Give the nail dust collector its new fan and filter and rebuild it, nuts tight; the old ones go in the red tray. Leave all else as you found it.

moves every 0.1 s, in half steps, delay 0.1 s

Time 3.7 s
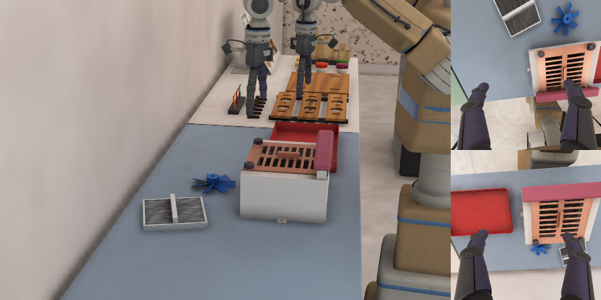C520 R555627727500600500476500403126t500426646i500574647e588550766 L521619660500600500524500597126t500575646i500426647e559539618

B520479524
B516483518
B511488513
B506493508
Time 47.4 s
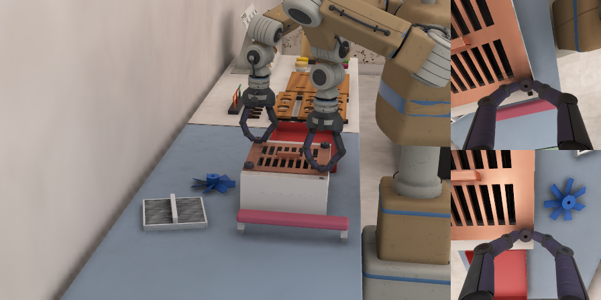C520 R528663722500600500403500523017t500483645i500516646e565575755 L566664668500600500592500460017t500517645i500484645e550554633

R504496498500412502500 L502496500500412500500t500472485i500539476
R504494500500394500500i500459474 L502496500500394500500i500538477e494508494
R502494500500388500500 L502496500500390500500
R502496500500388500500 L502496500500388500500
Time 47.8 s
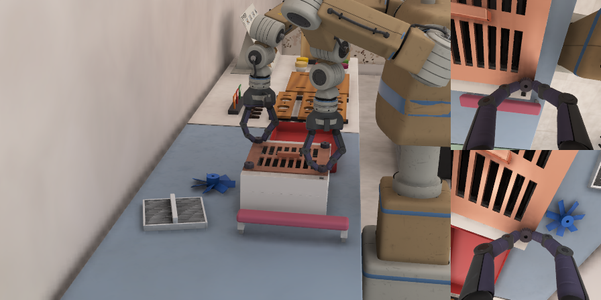C520 R528663722500600500409500459016t500483645i500516646e566572755 L566664668500600500597500524016t500517645i500484645e549556632

R502496498500392500500e503476482 L502496500500390500500
R502494498500388500500t500528485i500460475 L502496500500388500500
R502494498500388500500 L502496500500390502500
R502496498500388500500 L502496500500388502500e496506496
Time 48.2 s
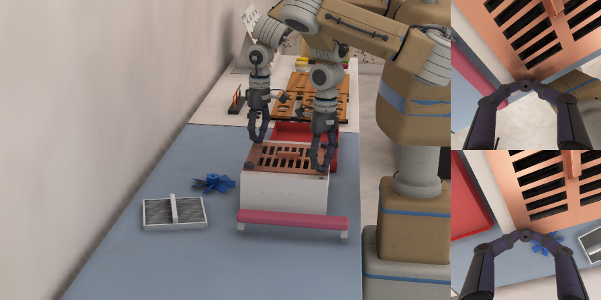C520 R528663722500600500469500405016t500483645i500516646e567566752 L566664668500600500548500588016t500517645i500484645e547559630

R500496498500390500500t500527486i500461476e500496492 L502496500500388500500
R500494498500390500500e498508498 L502496500500388500500
R500496498500390500500 L502496500500390500500
R502496498500388502500e500500496 L502496500500390500500
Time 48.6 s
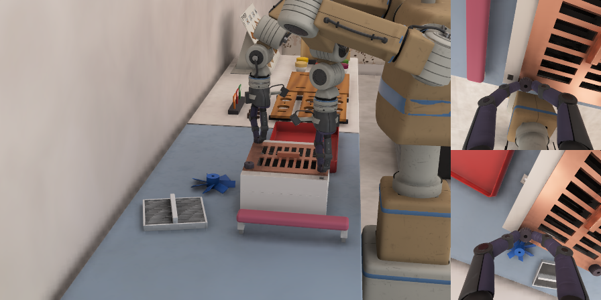C520 R528663722501600500549500413016t500483645i500516646e567565751 L566664668500600500467500594016t500516645i500483645e547561629

R502494496500388502500e498506498 L502496500500388500500
R502496496500392500500e498506498 L502496500500390500500
R502496496500390500500 L502496500500390500500
R502496496500390500500e500502498 L502496500500390502500
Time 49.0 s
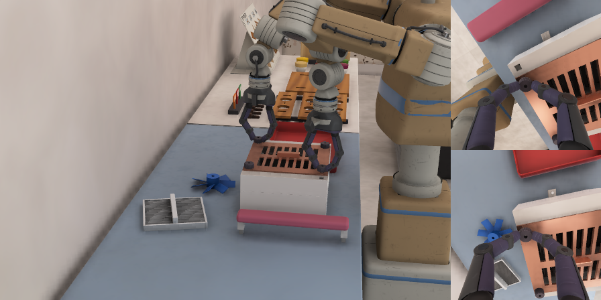C520 R528663722500600500598500479016t500483645i500516646e567565751 L566663668500600500408500538016t500516645i500483646e545564628

R502496496498388500500e498510500 L502496500500388502500
R502498498498390500500e498508500 L502496500500388500500
R502498496500390500500e498506496 L502496500500390500500
R502498496500388500500 L502496498500390500500
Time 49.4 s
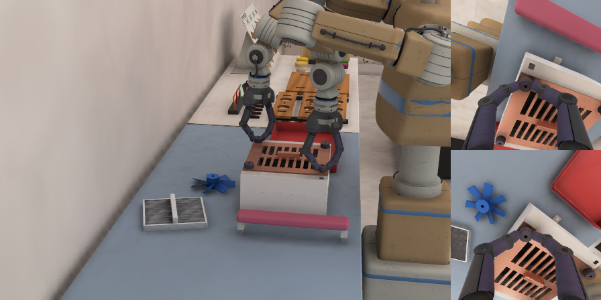C520 R528663722500600500581500559016t500483645i500516646e567565751 L566663668500600500410500456016t500516645i500484646e545566627

R504498496500390500500e500500496 L502498498500390500500e496508494
R504498496500388500500e500504500 L502498500500388500500
R504498498498390500500e498508500 L502498500500390500500
R504498498500388500500e498508500 L502496500500386500500
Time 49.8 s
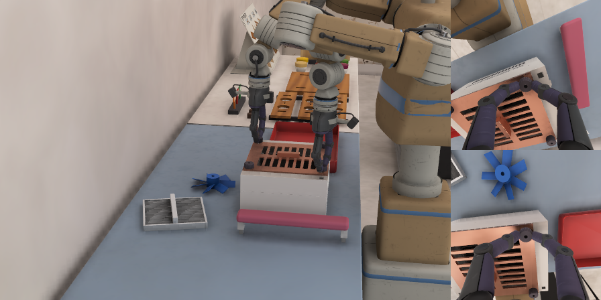C520 R528663722500600500511500599016t500483645i500516646e567565751 L566663668500600500471500404016t500516645i500484645e544568627

R504496498500396500500 L502496500500394500500
R504490498500436500500 L502490500500436500500
R504482498500476500500 L502482500500478502500
R504478498 L502480498e504476498
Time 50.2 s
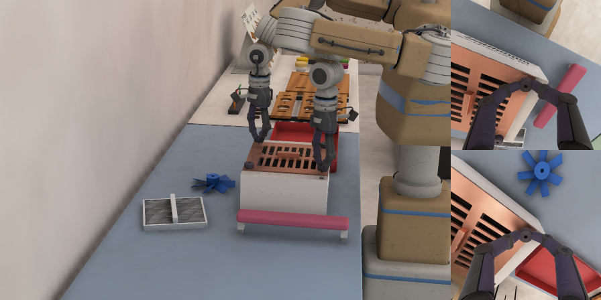C520 R528662722500600500453500588016t500483645i500516646e567563751 L566662668500600500531500405016t500516645i500484646e544569626

R502480500 L504482498500500500500t500473486e504476496
R502488502 L504488500e500488494
L502494500e498496494
hold
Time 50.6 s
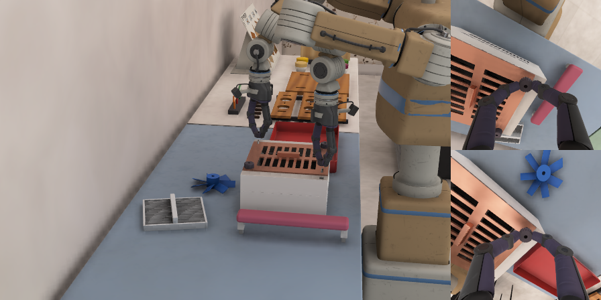C520 R528659722500600500452500588016t500483645i500516646e568562751 L566659668500600500531500405016t500516645i500484646e545565626

hold
hold
R504490504500510500500 L502492494500508500500
R505486512500524500500 L501486488500520500500
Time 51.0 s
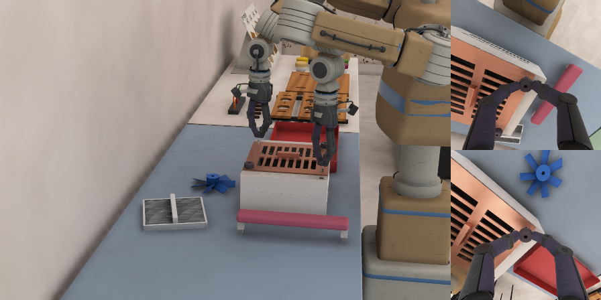C520 R528659722500600500455500589016t500483645i500516646e568561751 L566659667500600500529500404016t500516645i500484646e545565625

R507486520500546500500 L499486482500540500500
R509488526500570500500 L499490476500562500500
R509492530500586500500 L497492470500578500500
R510496535500594500500 L496494464500588500500
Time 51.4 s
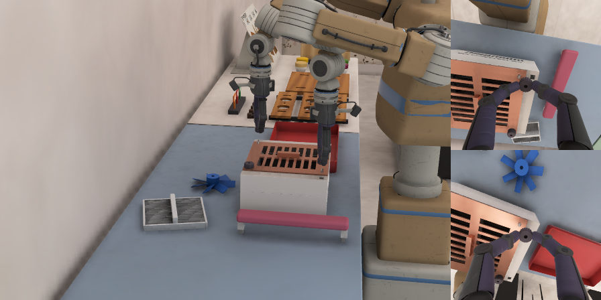C520 R529656727500600500501500600016t500483645i500516646e568562758 L565657662500600500487500401016t500516645i500484646e544563620

R512498537500600500500 L496496462500594500500e502490466
R510498537500602500500 L498498464500594500500
R510500537500600500500 L498500464500594500500
R510504535500602500500 L496504464498596502500
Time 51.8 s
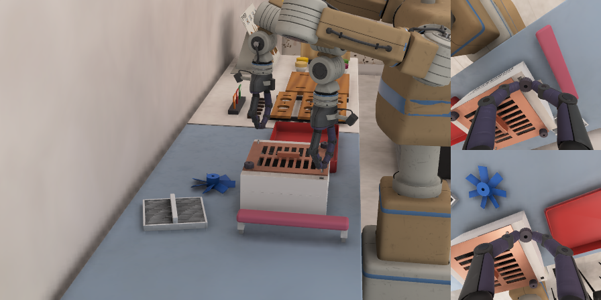C520 R530657736500600500570500571016t500483645i500516646e569566768 L564657654501600500425501434016t500516645i500484646e544561611

R508508532502600500500e503520524 L496508466498592502500
R509514530502600500500e503518520 L498514468500592500500
R509526522500594500500e501526518 L499526476500588500500
R505538516500584500500 L499540484500578500500
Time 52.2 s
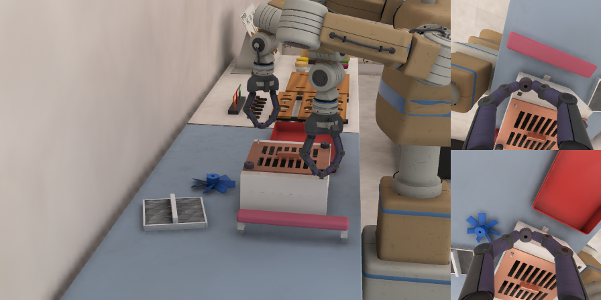C520 R532661742500600500600500506016t500483645i500516646e570570774 L563661647500600500400500496016t500516645i500484646e544564606

R504554510500550500500 L500554492500548500500
R504568504500518500500 L502566496
R504574500 L502572498500502502500e492560510
R502572498 L502572500e494558510
